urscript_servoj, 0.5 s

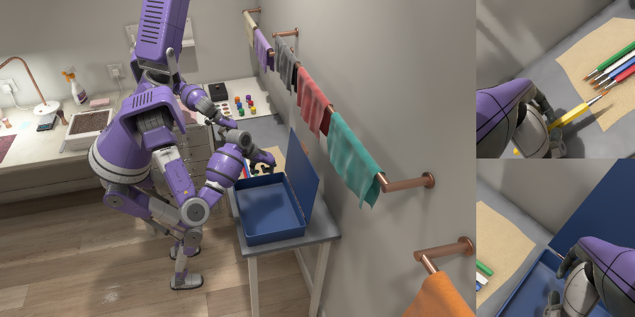R joints 43 42 -21 135 31 -95 38, 424 -188 838, -9 -1 -100, 99 9 -9, 11, tips 17 28 107, 17 65 108, 7 44 74, -10 41 65. L joints 36 55 -50 142 6 -82 68, 340 164 754, -5 0 -100, -100 -1 5, 2, tips 18 -34 106, 19 -57 107, 7 -45 63, -10 -43 55. Torso joints 380. Base. Camera 232 -1137 1757, 8 75 -65, 99 -16 -6
servoj([0.7460, 0.7400, -0.3679, 2.3603, 0.5388, -1.6538, 0.6604]) # right
rq_move(225) # right
set_thumb([0.017, 0.028, 0.107]) # right
set_index([0.017, 0.065, 0.108]) # right
set_middle([0.007, 0.044, 0.074]) # right
set_ring([-0.010, 0.041, 0.065]) # right
servoj([0.6286, 0.9681, -0.8666, 2.4697, 0.1086, -1.4251, 1.1840]) # left
rq_move(250) # left
set_thumb([0.018, -0.034, 0.106]) # left
set_index([0.019, -0.057, 0.107]) # left
set_middle([0.007, -0.045, 0.063]) # left
set_ring([-0.010, -0.043, 0.055]) # left
set_torso([0.380])
set_base([0.000, 0.000, 0.0000])

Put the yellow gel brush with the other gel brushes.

servoj([0.7466, 0.7403, -0.3666, 2.3606, 0.5407, -1.6541, 0.6603]) # right
servoj([0.7932, 0.6821, -0.9579, 2.3759, 0.0729, -1.6295, 1.1184]) # left
rq_move(255) # left
set_thumb([0.019, -0.038, 0.104]) # left
set_index([0.019, -0.054, 0.106]) # left
set_ring([-0.010, -0.043, 0.056]) # left
set_base([0.000, 0.000, -0.0001])
